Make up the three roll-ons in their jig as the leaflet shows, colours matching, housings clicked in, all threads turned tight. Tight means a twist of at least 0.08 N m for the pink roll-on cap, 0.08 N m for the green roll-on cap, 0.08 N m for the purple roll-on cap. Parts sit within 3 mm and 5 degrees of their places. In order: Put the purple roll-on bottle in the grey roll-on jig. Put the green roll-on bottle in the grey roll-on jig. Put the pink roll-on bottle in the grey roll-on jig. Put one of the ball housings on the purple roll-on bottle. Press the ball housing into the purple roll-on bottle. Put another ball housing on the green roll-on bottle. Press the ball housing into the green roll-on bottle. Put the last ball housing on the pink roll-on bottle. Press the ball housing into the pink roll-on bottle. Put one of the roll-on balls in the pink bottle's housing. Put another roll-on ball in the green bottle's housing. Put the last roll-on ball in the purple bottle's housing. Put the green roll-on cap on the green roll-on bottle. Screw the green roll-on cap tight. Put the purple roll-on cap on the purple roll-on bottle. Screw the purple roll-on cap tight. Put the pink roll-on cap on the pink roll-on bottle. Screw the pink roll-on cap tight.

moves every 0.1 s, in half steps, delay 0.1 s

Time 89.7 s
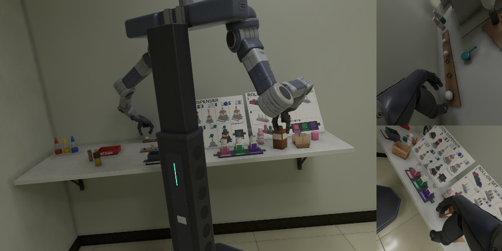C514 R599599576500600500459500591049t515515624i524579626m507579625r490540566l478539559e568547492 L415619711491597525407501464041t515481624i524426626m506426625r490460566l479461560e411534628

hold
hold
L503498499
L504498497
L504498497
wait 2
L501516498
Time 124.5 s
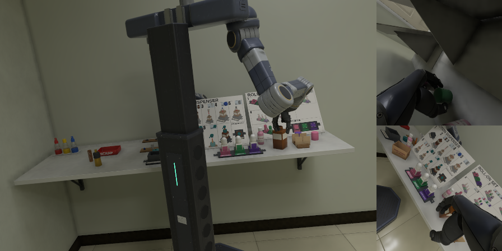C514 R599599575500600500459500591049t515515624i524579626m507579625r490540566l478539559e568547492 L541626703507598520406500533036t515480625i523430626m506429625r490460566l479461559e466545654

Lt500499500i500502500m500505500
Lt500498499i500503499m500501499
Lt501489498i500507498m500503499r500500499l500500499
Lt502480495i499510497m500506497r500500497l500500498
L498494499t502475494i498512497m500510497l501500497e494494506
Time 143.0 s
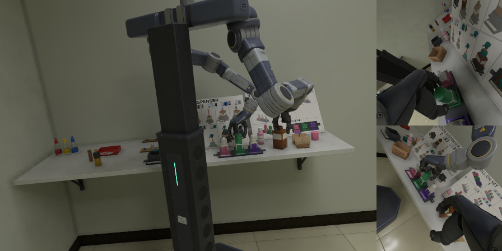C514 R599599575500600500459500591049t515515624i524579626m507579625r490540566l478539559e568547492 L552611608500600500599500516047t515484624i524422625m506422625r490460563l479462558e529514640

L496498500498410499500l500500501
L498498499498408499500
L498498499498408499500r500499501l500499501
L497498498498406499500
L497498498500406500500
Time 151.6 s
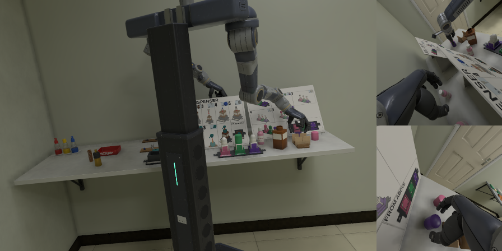C514 R639621635499600500595501467055t515512624i524582626m507582625r490540566l478539559e567553581 L537578694501600501401500511050t516486624i524421625m506421625r490460566l479461560e450487674

R499518497i500495500m500495500
Rt500504500i500494500m500495500
R499500497t500504500i500494500m500495500
Ri500494500m500495500
Rt500504500i500493500m500495500
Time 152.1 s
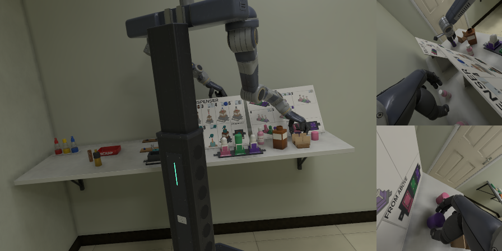C514 R639626635500600500595501467040t515519624i524574626m507574625r490540566l478539559e568552582 L537578694501600501401500511050t516486624i524421625m506421625r490460566l479461560e450487674

Rt500504500i500493500m500495500
Rt500504500i500493500m500494500
Rt500502499i500497499m500498499
Rt501512498i499495498m499496498r500500498l500500499
Rt502521495i498492497m499493497r500500497l501500497
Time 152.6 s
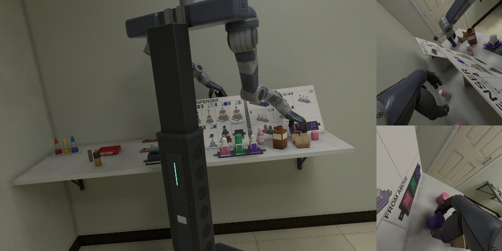C514 R639626635500600500595501467032t515520625i524567626m507568626r490540566l478539559e568552582 L537578694501600501401500511050t516486624i524421625m506421625r490460566l479461560e450487674

Rt502523494i498490497m499491497r500500497
Rt502523494i498488497m500490497r500500497l501501497
Rt502522494r500500497
R500496496r500500497l500500498
Rr500500497l500500498
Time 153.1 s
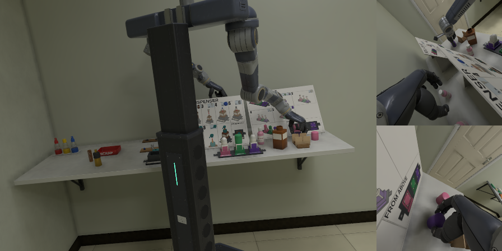C514 R639626635499600500595501467030t515523624i524567626m506568625r490540561l479540556e568552582 L537578694501600501401500511050t516486624i524421625m506421625r490460566l479461560e450487674

hold
Rr500501497l500501498
hold
hold
R497478496500498500500r499501499l500501498e487502502
R493452496500494500500
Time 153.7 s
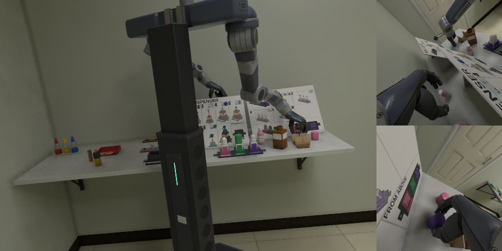C514 R639625635499600500595501467030t515523624i524567626m506568625r490541557l478541552e568552581 L537578694501600501401500511050t516486624i524421625m506421625r490460566l479461560e450487674

R481438494500480500500
R466434488500464500500r500502499
R452436483500450500500
R443440482500440500500
R440444480497436501500
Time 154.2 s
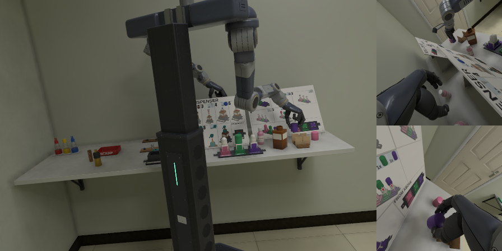C514 R632610633500600500600500492030t515523624i524567626m506568625r490543556l478542551e558560571 L537578694501600501401500511050t516486624i524421625m506421625r490460566l479461560e450487674

R442448477497434501500
R443454475500434500500
R443458475502436501500
R442464473500436500500
R442470473500436500500
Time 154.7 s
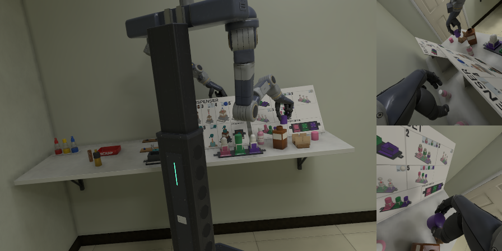C514 R616596627500600499586500551030t515523624i524567626m506568625r490543556l478542551e552566549 L537578694501600501401500511050t516486624i524421625m506421625r490460566l479461560e450487674

R442476473499436502500 L499498497
R442480473499436502500
R442488473500434500500
R444494473500436500500
R444500473501436503500
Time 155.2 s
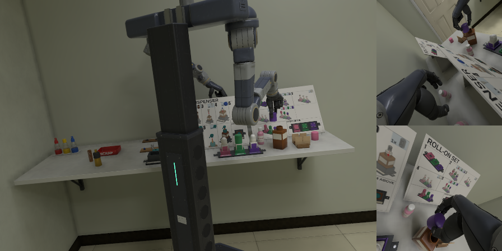C514 R599590620501600499540500592030t515523624i524567626m506568625r490543556l478542551e550567536 L537578694501600501401500511050t516486624i524421625m506421625r490460566l479461560e450487674

R442506473501436503500
R442512473500436500500
R442518473500436500500
R444522473499436502500
R445524476499438502500
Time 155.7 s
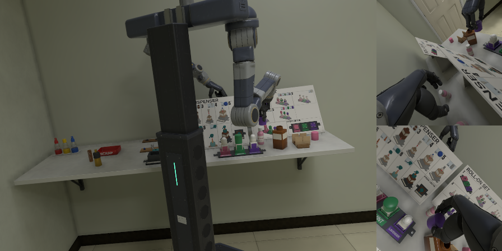C514 R583592613501600500480500598030t515523624i524567626m506568625r490543556l478542551e548566529 L537578694501600501401500511050t516486624i524421625m506421625r490460566l479461560e450487674

R452522480500448500500
R461520480500458500500
R474514485502470501500
R483508490501480503500
R490504494499488502500
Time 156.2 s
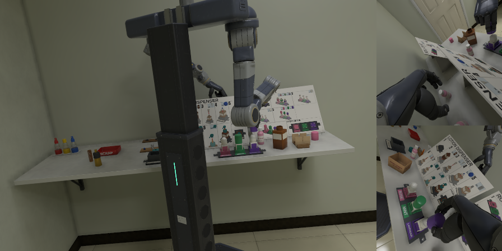C514 R572598608501600500441500581030t515523624i524567626m506568625r490543556l478542551e548566528 L537578694501600501401500511050t516486624i524421625m506421625r490460566l479461560e450487674

R496502495
R499500497500498500500
hold
hold
R499510497
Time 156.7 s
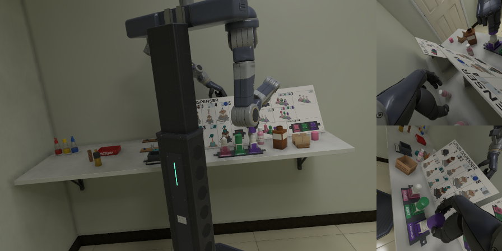C514 R570599607500600501434500575030t515523624i524567626m506568625r490543556l478542551e548566529 L537578694501600501401500511050t516486624i524421625m506421625r490460566l479461560e450487674

R498522499
R498528499
R498528499
R500530500
R501528498
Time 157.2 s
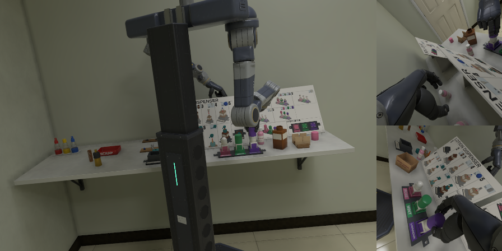C514 R570604607500600500435500576030t515523624i524567626m506568625r490543556l478542551e548566528 L537578694501600501401500511050t516486624i524421625m506421625r490460566l479461560e450487674

R499524497
R499520497
R499512497
hold
hold
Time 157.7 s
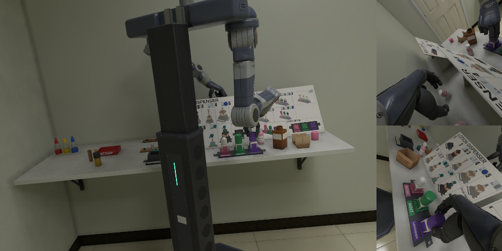C514 R570610608500600501435500576030t515523624i523567626m506568625r490543556l478542551e548565527 L537578694501600501401500511050t516486624i524421625m506421625r490460566l479461560e450487674

R499500497500520500500t502523494i499487497m500489496
R499500497500544500500t502524493i499487496m500488495
R499500497500566500500
R499502497498582499500t504524493e491476429
R501502498500588500500t505525493m499488496
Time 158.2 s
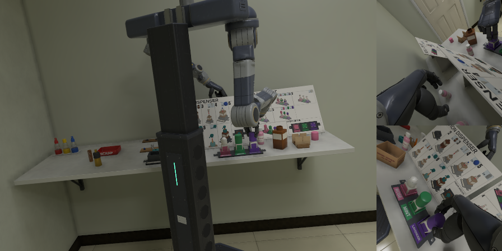C514 R570610608500600500460500592029t513523624i525566625m507568625r490543556l478542551e546563518 L537578694501600501401500511050t516486624i524421625m506421625r490460566l479461560e450487674

R500502500501586498500
R498502499501584498500e462488481
R498502499500584500500
R500502500500584500500
R500502500500586500500
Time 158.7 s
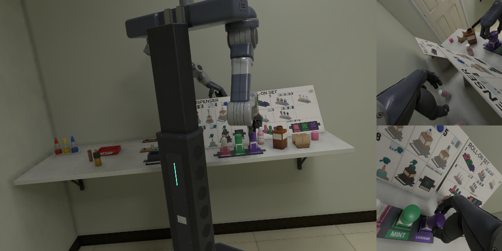C514 R570611608500600499538501592029t513523624i525566625m506568625r490543556l478542551e539559509 L537578694500600501401500511050t516486624i524421625m506421625r490460566l479461560e450487675

R500502500500588500500
R503502499500590500500t506525493
R503502499498590499500
R503502499498590499500
R504502497498580499500
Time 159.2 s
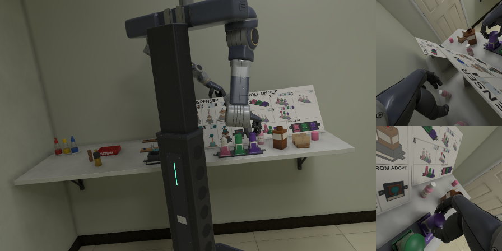C514 R570611609500600500594500534029t514523624i525566625m506568625r490543556l478542551e540563520 L537578694501600501401500511050t516486624i524421625m506421625r490460566l479461560e450487675

R505502496498564499500t505524493m500489496
R503502495498542499500t502512498i499494499m500495499
R502502497497522501500t499500500i500501500m500501500
Rt500498500i500501500m500502500
R499502497499502502500t500497500i500503500m500502500
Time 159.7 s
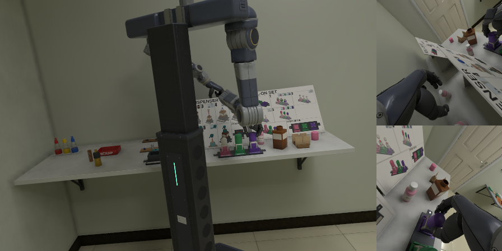C514 R571611609501600500599499485030t514523624i525567626m506568625r490543556l478542551e554567535 L537578694501600501401500511050t516486624i524421625m506421625r490460566l479461560e450487674

Rt501497500i500503500m500503500
Rt501493500i500510500m500508500r500498502l500499502
Rt501495500i499508500r500499504l500499503
R502498497t500497500r500497504l501498506
Rm500501500r500499506l500499503
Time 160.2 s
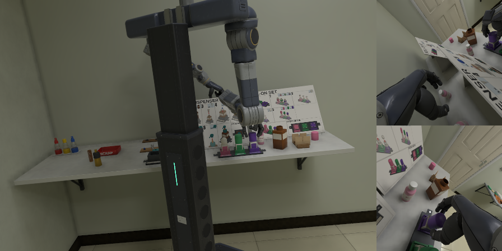C514 R570611609500600499599500483046t515516624i525576626m506577625r490542558l478541552e555567536 L537578694501600501401500511050t516486624i524421625m506421625r490460566l479461560e450487674

Rt500501500r500500504
Rt500501500r500500504l500500502
R499500497500484500500
R498500499500462500500r500500502
R497498498502438501500l501500502
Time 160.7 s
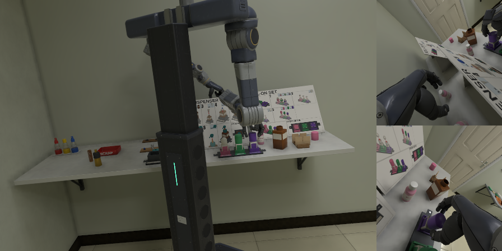C514 R571611609500600499599500488047t515516624i524578626m506578625r490540564l478540557e553567534 L537578694501600501401500511050t516486624i524421625m506421625r490460566l479461560e450487674

R497498496502416501500r500500501
R498498495501406498500
R498498495503404499500l500499501e457468428
R500498496503408499500
R502498497503412499500
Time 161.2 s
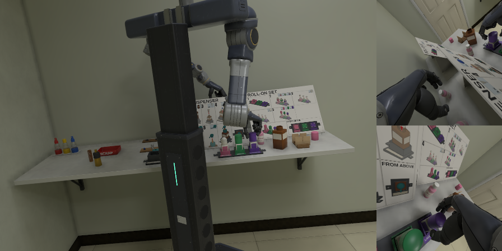C514 R569611608500600499580501560047t515516624i524578626m506578625r490540566l479539559e536560514 L537578694501600501401501511050t516486624i524421625m506421625r490460566l479461560e450487674

R502498497500416500500
R502496497501416498500
R500496496503416499500
R500498496502414501500
R501498498500412500500
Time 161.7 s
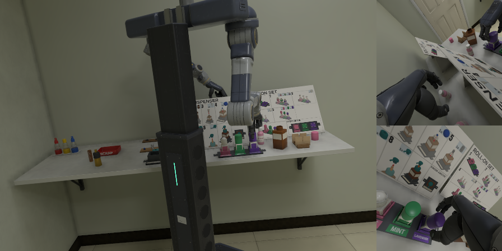C514 R570611608501600500512500599047t515516624i524578626m506578625r490540566l478539560e541559509 L537578694501600501401500511050t516486624i524421625m506421625r490460566l479461560e450487675

R503498499500408500500
R501498498500406500500
R501496498502420501500
R501496498499440502500t500504500i500496500m500497500
R499498497499464502500t500505500i500494500m500495500
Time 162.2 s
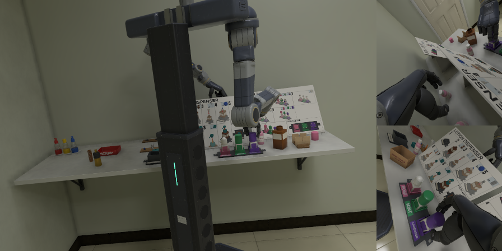C514 R571610608500600501435500576047t515516624i524578626m506578625r490540566l478539560e548565527 L537578694500600501401500511050t516486624i524421625m506421625r490460566l479461560e450487674

R500500496500484500500t500505500i500494500m500495500
Rt500504500i500494500m500495500
R501500498t500504500i500494500m500495500
Rt500504500i500494500m500495500
R501500498500502500500t500499500i500499500m500495500
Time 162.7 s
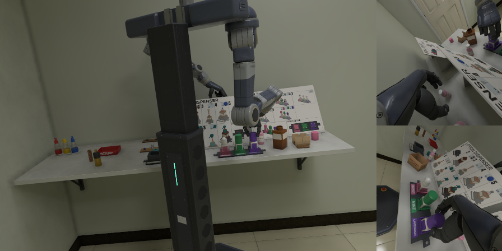C514 R571610608500600500423499564033t515522625i524569626m506571625r490540566l478539560e549566533 L537578694501600501401500511050t516486624i524421625m506421625r490460566l479461560e450487674

R499500497500518500500t501508499i499495499m500497499r500500499
R499502497500540500500t501518495i499491497m500494497r500500497l501500498
R499502497500562500500t502521495m500494497
R500502496500580500500i499491497m500493497r500500497l501501497
R502502497500588500500t502521494i498489497m500491497r500500497
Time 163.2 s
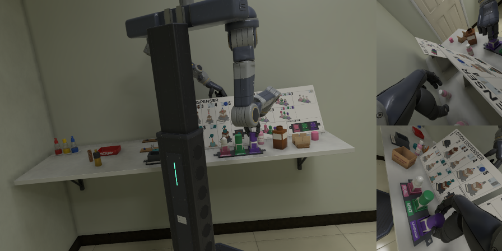C514 R571610608500600500444500583030t515524624i524567625m506569625r490540564l479539558e547565524 L537578694501600501401500511050t516486624i524421625m506421625r490460566l479461560e450487674

R502502497500590500500t503523493i498487496m500489496r500500497l501500497
R501502498501588498500r500500497l500500498
R499502497501584498500r500500497l500500498e462484477
R499502497500582500500r500501497l500500498
R501502498500582500500
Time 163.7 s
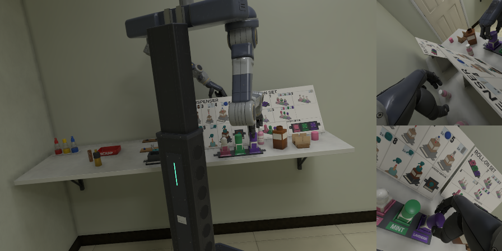C514 R571610608500600500523500597029t515524624i525567625m507569625r490540559l479540554e541559509 L537578694501600501401500511050t516486624i524421625m506421625r490460566l479461560e450487675

R501502498500584500500l500501498
R501502498500588500500
R504502497500590500500r499501499
R504502497500590500500
R504500497500582500500r500501499l500501499
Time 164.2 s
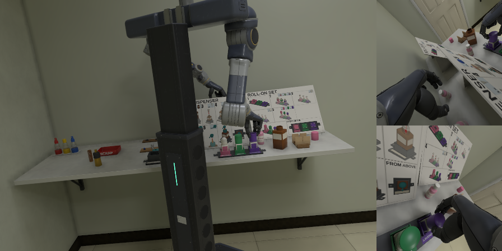C514 R570611608499600500586501551029t515524624i525567625m507569625r490541557l479540552e536561516 L537578694501600501401500511050t516486624i524421625m506421625r490460566l479461560e450487675

R505500496500566500500
R505500496500544500500t502512498i499494499m500495499
R502500497498524499500t500501500i500500501m500499500l500499501
Rt500499500i500501500m500501500r499500501
R502502497499502502500t500498500i500503500m500503500
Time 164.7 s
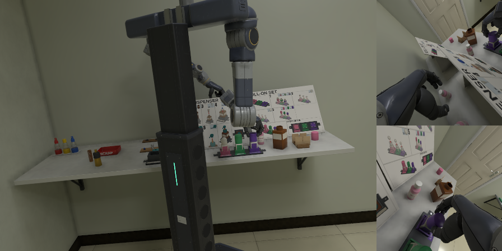C514 R571610608500600500600500501031t515523624i525568626m507569625r490542556l478541551e546566528 L537578694501600501401500511050t516486624i524421625m506421625r490460566l479461560e450487674

Rt500497499i500504499m500504499
Rt500493500i500509500m500507500r500500502l501500502
Rt500494500i499507500r500499505l501498503
Rr500499503l501499505
R499498497500496500500t500499500r500500502
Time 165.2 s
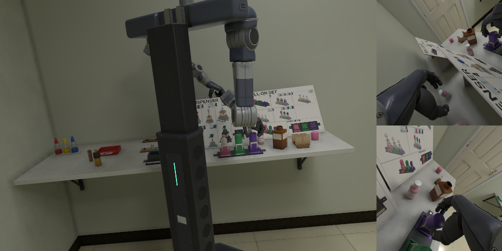C514 R571611608500600500600500500045t515516624i525576626m507576625r490541559l478540554e547566529 L537578694501600501401500511050t516486624i524421625m506421625r490460566l479461560e450487674

R499498497501476498500r500500502l500500503
R499500497500450500500
R498500499500424500500r500500502l500500502
R499500497502408501500r500500502
R500498496503406499500r500500502l501500501
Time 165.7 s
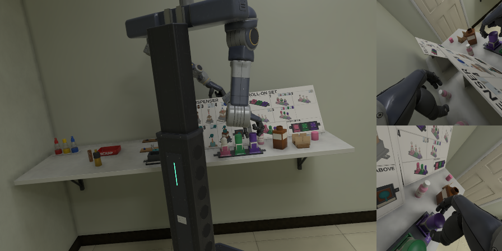C514 R571611608499600499594501535047t515515624i524577626m507577625r490541563l478539558e538563520 L537578694501600501401500511050t516486624i524421625m506421625r490460566l479461560e450487674

R501498498501410498500
R501498498501414498500r500499501
R501498498501416498500r500499501
R501498498501416498500
R499498497500414500500
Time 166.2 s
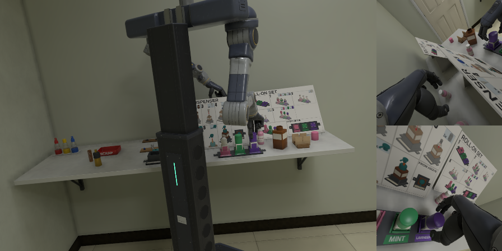C514 R571611608500600499544501590047t515515624i524578626m507577625r490541565l479539559e537559509 L537578694501600501401500511050t516486624i524421625m506421625r490460566l479461560e450487675

R498498499500412500500
R498498499502406501500
R498498499502400501500
R497498498500404500500
R497498498500420500500
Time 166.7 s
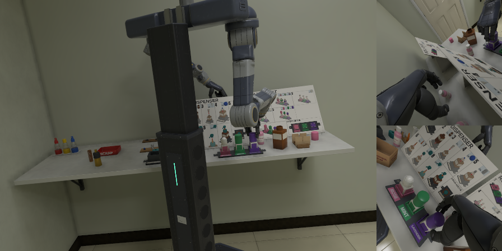C514 R571611608501600500453500588047t515515624i524578626m507577625r490540566l479539559e546564521 L537578694501600501401500511050t516486624i524421625m506421625r490460566l479461560e450487674

R499498497499444502500t500505500i500495500m500495500
R500500496499472502500
R500500496500490500500i500494500m500495500
Rt500504500i500494500m500495500
Ri500494500m500495500
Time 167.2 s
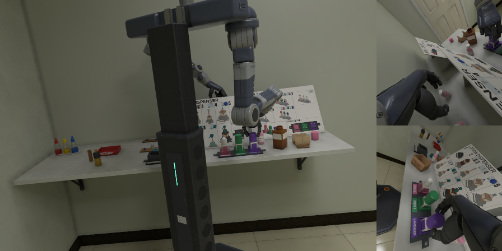C514 R570610608500600501419499559038t515520624i524572626m507573625r490540566l479539559e549567534 L537578694501600501401500511050t516486624i524421625m506421625r490460566l479461560e450487674

Rt500504500i500494500m500495500
R500500500498510499500t501502500i499498500m500499500
R501502498500530500500t501512498i499495499m499496499r500500499l500500499
R500502496500552500500t502521495i498491497m499492497r500500497l501500497
R500502496500574500500t502524493i498488496m499490496
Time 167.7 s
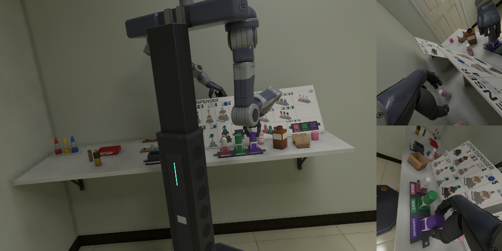C514 R570610608500600500426500567032t515521624i524568626m507569625r490540565l479539559e549566531 L537578694501600501401500511050t516486624i524421625m506421625r490460566l479461560e450487674

R500502496500588500500t503524493i498486496m500487496r500500497l501501497
R502502497501592498500r500500497l501500497
R501504498501592498500l500500498
R500504496502588501500r500500497l500500498e465478460
R500504496502584501500
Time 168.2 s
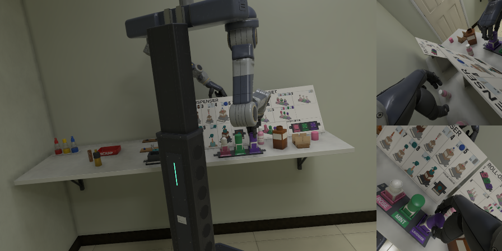C514 R571611608500600499487501599030t514523624i524567625m507568625r490540561l479539555e543561512 L537578694501600501401500511050t516486624i524421625m506421625r490460566l479461560e450487674

R500504496500584500500r500501497l500501498
R499504497498584499500
R501504498498586499500
R502502497500588500500r500501499l500501499
R502502497500590500500
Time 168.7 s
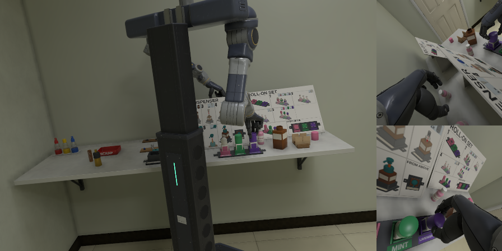C514 R570611608500600500568500573029t515523624i524567625m507568625r490541557l478540552e534559512 L537578694501600501401500511050t516486624i524421625m506421625r490460566l479461560e450487675

R502502497500590500500
R502502497498576499500m499488495r500501499l500501499
R502502497498558499500t502519495i499489497m499490496
R503502495498536499500t501507499i500496499m500496499
R503502495500518500500t500499500i500501500m501501500r500499501l500499501
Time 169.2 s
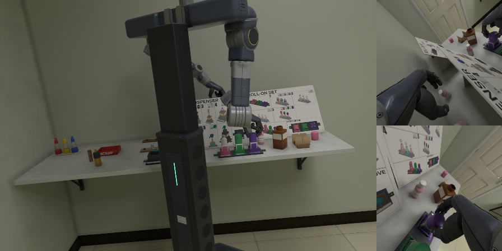C514 R571611608500600501600500509029t514523624i524567625m506568625r490542556l478542551e543565526 L537578694501600501401500511050t516486624i524421625m506421625r490460566l479461560e450487675

R500500496t500498500i499502500m501502500
Rt500498500i499504500m500503500
Rt500497500i500504500m500504500
Rt501494500i500509500m500508500r500500503l501500502
Rt501496500i500507500m500506500r500499504l501498503
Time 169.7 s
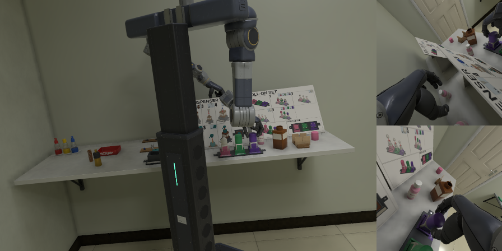C514 R571611608500600501600500501037t514520624i524571626m507572625r490541557l478541552e545565528 L537578694501600501401500511050t516486624i524421625m506421625r490460566l479461560e450487674

Rr500498504l501499505
Rr500500505
R501500498500490500500l500500503
R501500498500466500500r500501503
R499500497500440500500l500500502
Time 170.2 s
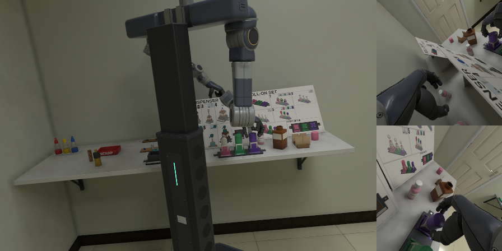C514 R571611608500600501600500502047t515516624i524578626m507578625r491540563l479540557e544565527 L537578694501600501401500511050t516486624i524421625m506421625r490460566l479461560e450487674

R497500496499416502500r500500502
R498498495500404500500
R500498496503408499500
R504498497503414499500
R504498497501416498500
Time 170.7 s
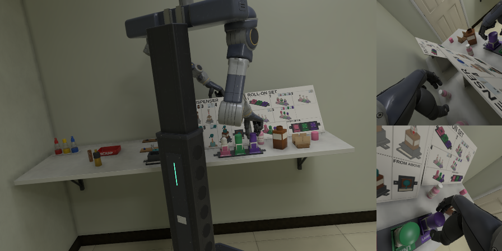C514 R570611608499600499571501571047t515516624i524578626m507578625r491540566l478540559e533559512 L537578694501600501401501511050t516486624i524421625m506421625r490460566l479461560e450487674

R501498498501416498500
R501498498500416500500
R499500497500414500500
R498498499502412501500
R498498499502406501500
